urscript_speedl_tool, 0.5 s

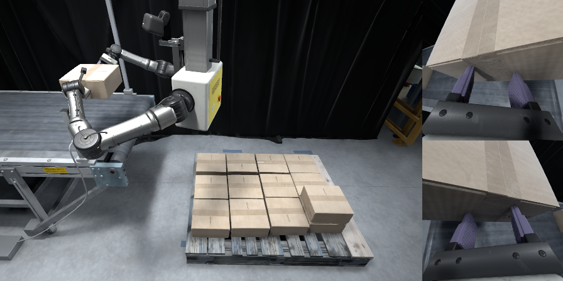R -677 540 1444, -31 43 -85, -82 -57 1, 60. L -679 541 1154, -29 43 85, 82 57 -1, 60. Base. Camera 1621, 1 60 80, 100 -2 0

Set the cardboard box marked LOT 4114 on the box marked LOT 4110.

speedl(in_tool([0.000, 0.000, 0.000, 0.00, 0.00, 0.00]), a=5) # right
rq_move(92) # right
speedl(in_tool([0.000, 0.000, 0.000, 0.00, 0.00, 0.00]), a=5) # left
rq_move(92) # left
set_base([-0.304, -0.081, 0.000])
